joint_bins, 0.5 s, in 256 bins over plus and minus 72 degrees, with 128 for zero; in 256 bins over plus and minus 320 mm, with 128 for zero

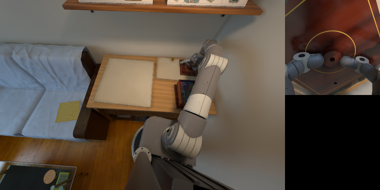R joints 13 70 1 44 -12 70 -96, 828 -148 21, 13 9 -99, 48 86 14, 28, tips 0 -28 158, 30 105 172, 0 24 158, -30 98 175. Torso joints 699. Base. Camera 1 172 788, 44 11 -89, 24 -97 0

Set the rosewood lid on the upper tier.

129 101 127 159 132 123 126 22 128 128 128 128 127 129 128 128 128 128 127 128 128 128 128 128
